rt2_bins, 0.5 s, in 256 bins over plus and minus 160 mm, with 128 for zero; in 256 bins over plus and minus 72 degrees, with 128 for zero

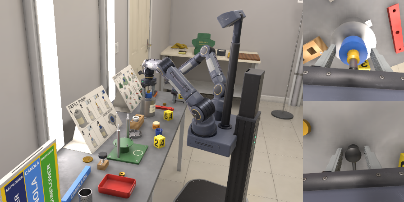R 500 -374 795, 6 2 -100, 23 -97 0, 46. L 558 -37 940, 0 0 -100, -31 -95 0, 75. Base. Camera -444 1761 1667, 45 -82 -35, -87 -49 3

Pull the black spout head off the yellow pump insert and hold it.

0 128 128 130 128 128 128 255 128 128 128 128 128 128 81 128 128 128
